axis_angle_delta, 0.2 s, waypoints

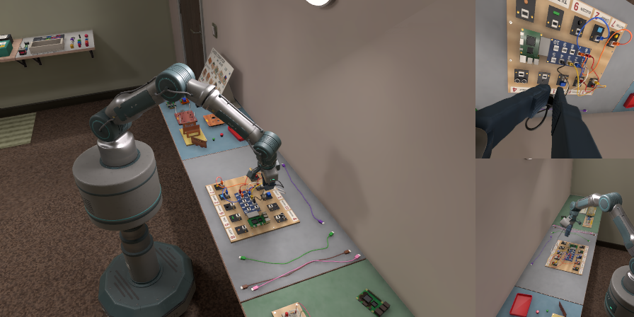R 366 -564 159, 26 21 -94, 43 85 31, 9. Base. Camera -439 -1294 1063, 54 60 -58, 73 -68 -3

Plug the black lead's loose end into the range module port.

position: -0.8 -2.7 -2.1; rotation: -0.75 -0.50 0.43 10.4; gripper: 0.7
base: 0.0 0.0 0.0
